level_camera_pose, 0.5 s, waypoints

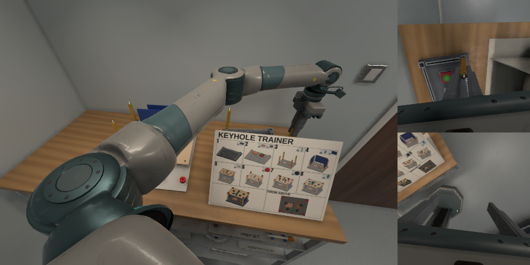R 461 210 21, 0 100 0, 68 0 -74, 128. L 420 454 523, 0 100 0, -2 0 -100, 15. Base. Head 47 41. Camera 625, 0 66 75, 100 0 0
R615552255500600500568500426128 L605613381500600500498500400015 B500500500 E500500

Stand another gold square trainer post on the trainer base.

L605619381500600500498500400000
